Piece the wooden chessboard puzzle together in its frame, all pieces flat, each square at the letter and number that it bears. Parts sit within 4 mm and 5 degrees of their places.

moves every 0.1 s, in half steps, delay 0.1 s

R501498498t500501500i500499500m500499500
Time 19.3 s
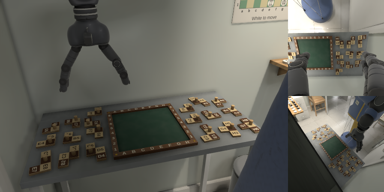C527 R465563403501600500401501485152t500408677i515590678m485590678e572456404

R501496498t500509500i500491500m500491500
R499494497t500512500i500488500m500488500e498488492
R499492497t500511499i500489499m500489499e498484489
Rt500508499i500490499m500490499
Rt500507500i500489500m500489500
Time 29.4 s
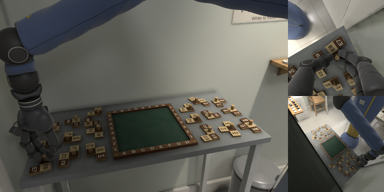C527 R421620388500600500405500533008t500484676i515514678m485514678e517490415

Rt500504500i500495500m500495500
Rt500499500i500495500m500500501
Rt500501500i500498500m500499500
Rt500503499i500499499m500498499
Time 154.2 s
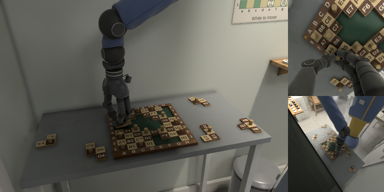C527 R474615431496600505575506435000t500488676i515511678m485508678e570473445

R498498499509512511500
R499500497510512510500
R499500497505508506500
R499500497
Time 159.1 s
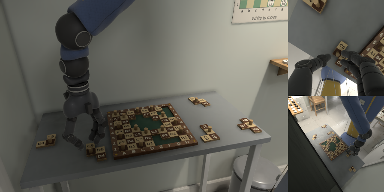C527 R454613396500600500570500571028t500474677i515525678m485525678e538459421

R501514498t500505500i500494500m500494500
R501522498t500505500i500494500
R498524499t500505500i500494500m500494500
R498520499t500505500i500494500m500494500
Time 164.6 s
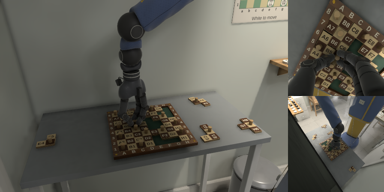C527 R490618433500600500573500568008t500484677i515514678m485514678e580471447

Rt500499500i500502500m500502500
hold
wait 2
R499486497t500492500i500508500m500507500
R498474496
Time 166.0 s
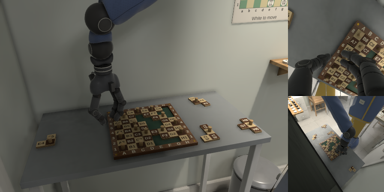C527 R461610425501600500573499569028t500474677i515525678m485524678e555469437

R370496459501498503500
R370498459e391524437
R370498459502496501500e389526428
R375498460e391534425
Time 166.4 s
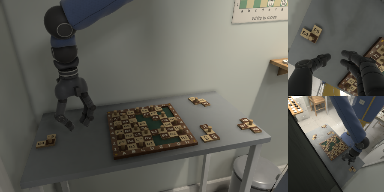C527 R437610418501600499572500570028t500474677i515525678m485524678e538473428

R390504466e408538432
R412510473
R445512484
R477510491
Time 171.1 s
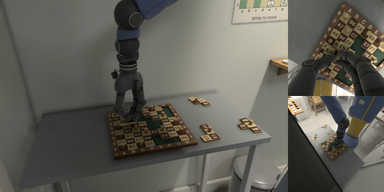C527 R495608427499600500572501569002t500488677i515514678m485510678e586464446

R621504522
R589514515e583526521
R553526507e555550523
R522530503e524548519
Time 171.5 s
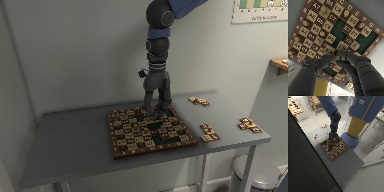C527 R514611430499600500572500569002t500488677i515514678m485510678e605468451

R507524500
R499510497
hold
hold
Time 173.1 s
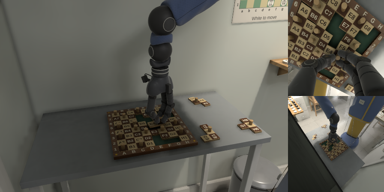C527 R515615431500600500573500568002t500488677i515514678m485510678e605471452

R497498493500508500500
R496500492500516500500
R497502493
R499504497500506500500
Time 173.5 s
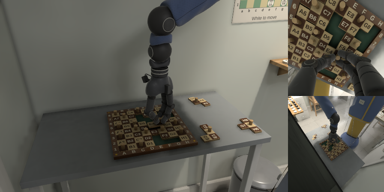C527 R515615430500600500578500563002t500488677i515514678m485510678e605472452

R499504497
R499504497
R499506497
R499506497
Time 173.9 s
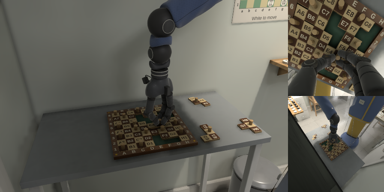C527 R515616430500600500578500562002t500488677i515514678m485510678e605473453

R499506497
R499504497
R499504497
R499502497
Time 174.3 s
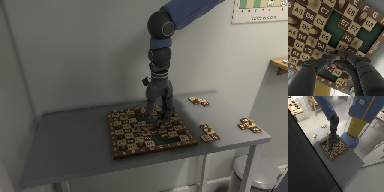C527 R515618430500600500578500562001t500488676i515514678m485511678e604475453

hold
hold
hold
R499490497
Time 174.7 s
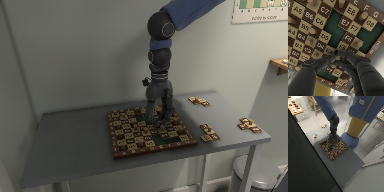C527 R515618430500600500578500562001t500488676i515514678m485511678e604475453

R499484497
R499480497
R499482497
R498486499
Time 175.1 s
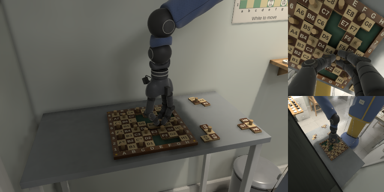C527 R515615430500600500578500562001t500488676i515514678m485511678e605473453

hold
hold
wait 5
R501500498
R503502499500502500500
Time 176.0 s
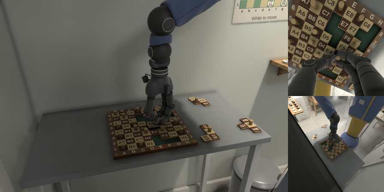C527 R515615430500600500578500562001t500488676i515514678m485511678e605473453

R503504499
R501504498
R499506497
R499508497
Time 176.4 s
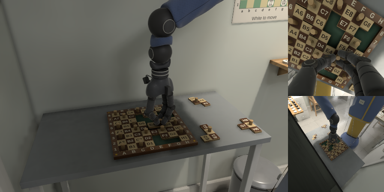C527 R515616430500600500579500561001t500488676i515514678m485511678e605474453

R499506497
R499504497
R499502497
R501502496
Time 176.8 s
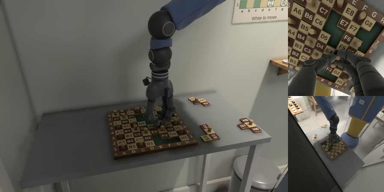C527 R515618430500600500579500561001t500488676i515514678m485511678e605475453

hold
hold
hold
Rt500501500i500499500m500499500
Rt500499500i500499500m500499500
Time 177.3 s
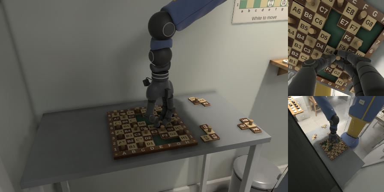C527 R515618430500600500579500561002t500488676i515514678m485510678e605475453

Rt500498500i500502500m500502500
Rt500497500i500503500m500503500
Rt500496500i500505500m500505500
hold
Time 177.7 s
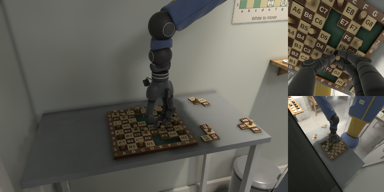C527 R515619430500600500579500561007t500485677i515517678m485513678e605475453

Rt500497500i500501500m500504500
Ri500498500
Ri500498500
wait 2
R499488497t500492500i500508500m500508500
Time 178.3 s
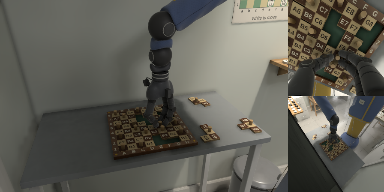C527 R515619430500600500579500561012t500482677i515517678m485517678e605475453

R499474497e503482495
R505462496502502501500
R515456493501508498500
R544466489500524500500
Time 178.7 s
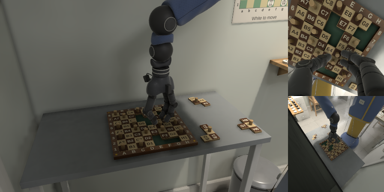C527 R517612430500600500580500560028t500474677i515525678m485524678e607471452

R573478485500542500500
R604492479500558500500
R618496477498566499500e612516497
R624498476498570499500e621514491
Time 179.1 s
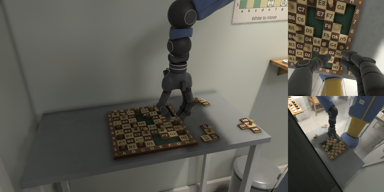C527 R536610426499600500597501525028t500474677i515525678m485525678e628472452

R619498475498570499500e626522487
R604504477498560499500e621550491
R585510483499548497500e602556493
R551512489499530497500e561544496
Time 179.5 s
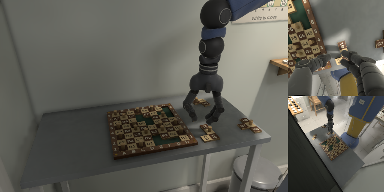C527 R558611422499600500598501482028t500474677i515525678m485525678e652479450

R522510493499514497500e523522499
R504506498e504508501
hold
R499498497
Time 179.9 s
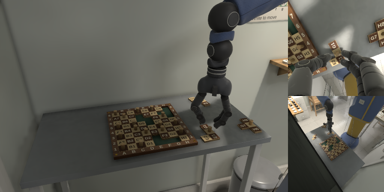C527 R561613422500600500597500476028t500474677i515525678m485525678e655482450

hold
hold
hold
R500506500t500504500i500495500m500495500
R500514500t500505500m500494500
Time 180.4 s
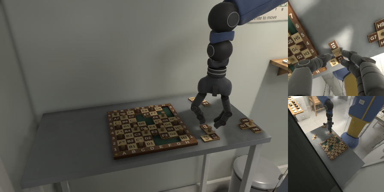C527 R561613422500600500597500476028t500474677i515525678m485525678e655482450

R501522498t500505500i500494500m500494500
R501524498t500505500i500494500m500494500
R501520498t500505500i500494500m500494500
R499512497t500505500i500494500m500494500
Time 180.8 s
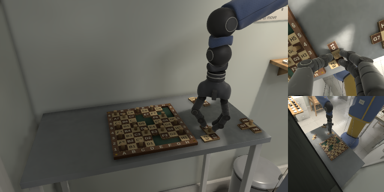C527 R562618422500600500597500476014t500481677i515518678m485517679e654485451

R498504496t500505500i500494500m500494500
Rt500505500i500494500m500494500
R499498497t500502500i500494500m500494500
Ri500498499m500498499
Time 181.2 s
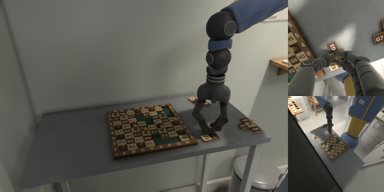C527 R561619422500600500597500476003t500486677i515512679m485511679e653486451

Rt500502498m500498498
hold
Rt500502499i500499499
hold
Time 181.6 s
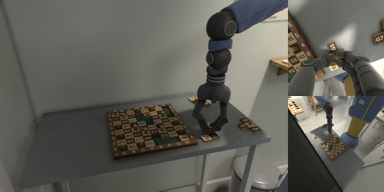C527 R562619422500600500597500476002t500486676i515511678m485510678e653486451

R499494497
R499486497
R499472497
R496458495500504500500e513474492
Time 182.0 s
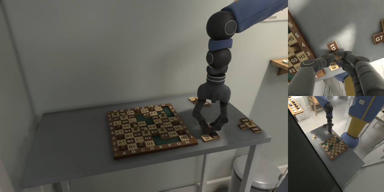C527 R562618422500600500597500476002t500486676i515511678m485510678e654485451

R490448493500512500500
R467454487500536500500
R446468483500560500500
R431484477498576499500e424488516
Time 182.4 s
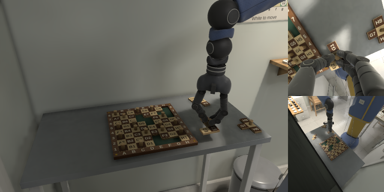C527 R557609421499600500591501459002t500486676i515511678m485510678e649479451

R425494475498582499500e418490517
R426498473500584500500e419498515
R429498473500586500500e423504513
R428496475500586500500e424506511
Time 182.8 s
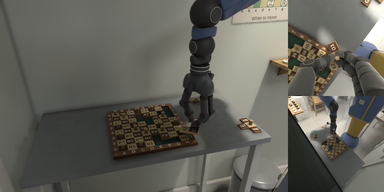C527 R542608416500600500553500415002t500486676i515511678m485510678e630477454

R426498473499586502500e427508508
R423500474499588502500e423512506
R432506475499578502500e433516505
R450518480500558500500
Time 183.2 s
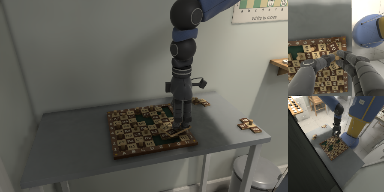C527 R527608411500600500493500400002t500486676i515511678m485510678e613479455

R472526488500536500500
R487526494
R497518498501504503500
hold
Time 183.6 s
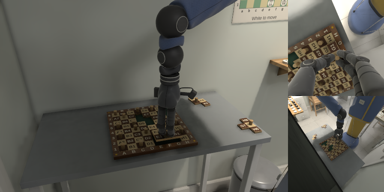C527 R522614409501600500471500404002t500486676i515511678m485510678e607483455

hold
hold
R499498497
hold
hold
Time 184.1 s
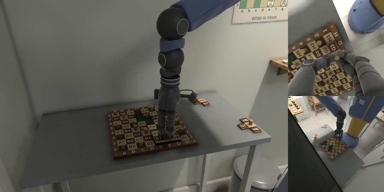C527 R522614409500600500471500404002t500486676i515511678m485510678e608483456

hold
R499500497
R499502497
R499504497
R499506497
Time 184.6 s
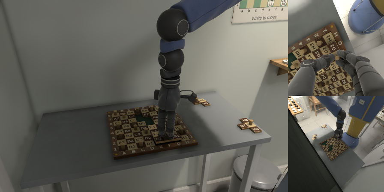C527 R522615409500600500471500404002t500486676i515511678m485510678e608484456

R499508497
R499510497
R499508497
R499504497
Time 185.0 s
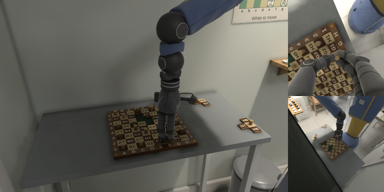C527 R522618409500600500471500404002t500486676i515511678m485510678e607486456

R501502496
R499502494
hold
hold
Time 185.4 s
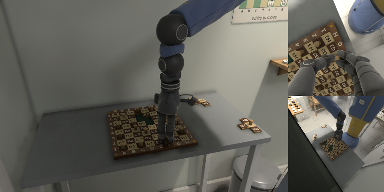C527 R522618409500600500471500404002t500486676i515511678m485510678e607486456

hold
hold
hold
R501500498
hold
R499500497
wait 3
Rt500501500i500501500m500501500
Rt500498500i500504500m500504500
Rt500496500i500506500m500506500
Rt500496500m500506500
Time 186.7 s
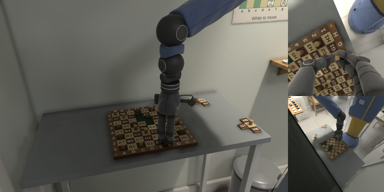C527 R522619409500600500471500404005t500485676i515513678m485512678e607487456

hold
hold
hold
R499486497t500495500i500505500m500505500
R501474498500498500500t500492500i500508500m500508500
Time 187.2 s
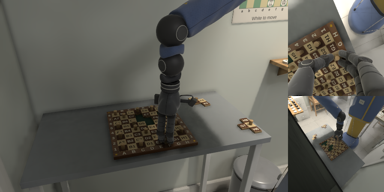C527 R522619409500600500471500404013t500482676i515517678m485517678e607486456

R506462499500496500500e516474494
R515458503501494498500
R542466509501484498500
R572478518500474500500
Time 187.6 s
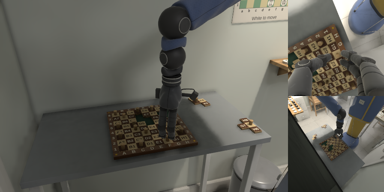C527 R523612409500600500473500404027t500474676i515524678m485524678e609482455

R601490526500464500500e626500497
R617496532500460500500e639502489
R619498531501458498500e645508483
R621498530501456498500e649516474
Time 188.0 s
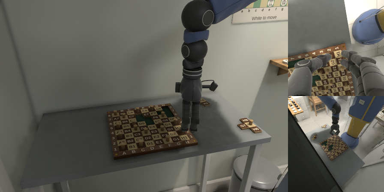C527 R546610416499600500501500400028t500474676i515525678m485525678e640481453

R619498531501456498500e650520465
R621498532501456498500e654524456
R622498531501456498500e651532446
R622498531502456497500e651540439
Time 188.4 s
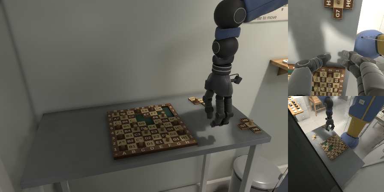C527 R571610423499600500532500405028t500474676i515525678m485525678e673486444

R619496531502458497500e642542431
R613498529502460497500e633548427
R601502526501464498500e613548427
R583508521501470498500
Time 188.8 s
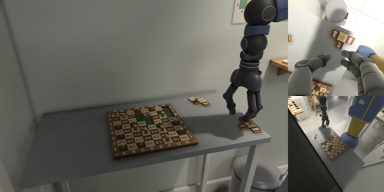C527 R595610429499600500559500419028t500474676i515525678m485525678e701495429

R551510514502480497500
R524510507
R505506503
R500502500501500498500
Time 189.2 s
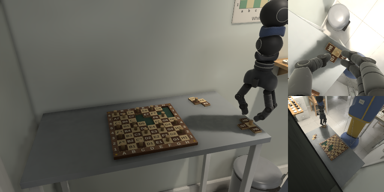C527 R605613432500600500568500427028t500474676i515525678m485525678e708500425

hold
hold
hold
hold
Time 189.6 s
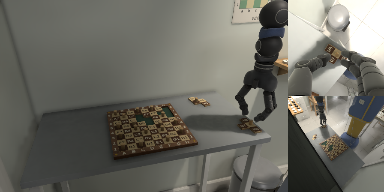C527 R605613432500600500569500427028t500474676i515525678m485525678e708500425

hold
hold
R497496498
hold
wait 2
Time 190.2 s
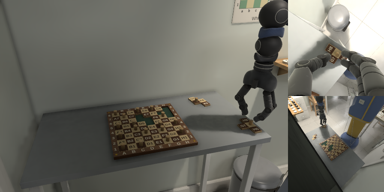C527 R604613432500600500569500427028t500474676i515525678m485525678e707499425

R499504497t500505500i500495500m500496500
R498512496
R498520496t500505500m500496500
R498522496t500505500i500495500m500496500
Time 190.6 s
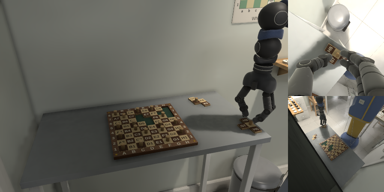C527 R604616432500600500568500427020t500479676i515520678m485521678e706500426

R499518497t500505500i500495500m500496500
R499512497t500505500m500496500
Rt500505500i500495500m500496500
Rt500505500i500495500m500496500
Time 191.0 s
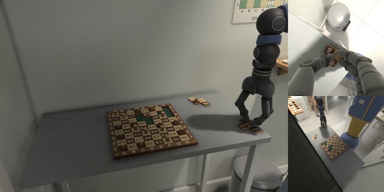C527 R604619432500600500568500427009t500485676i515515678m485517678e706501426

Rt500505500i500495500m500496500
R499498497t500505500i500495500m500496500
Rt500499500i500495500m500496500
Rt500501500i500499500m500499500
Rt500503498i500499499m500499499
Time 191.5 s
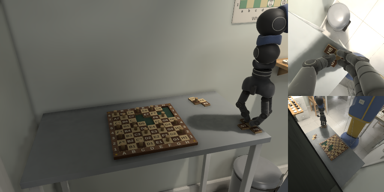C527 R604619432500600500568500427002t500488677i515511678m485514678e706501426

Ri500500499
R498496499t500504498i500499499
R499486497t500503499m500498499
R499472497
R494458498e507488493
R483450503e493478503
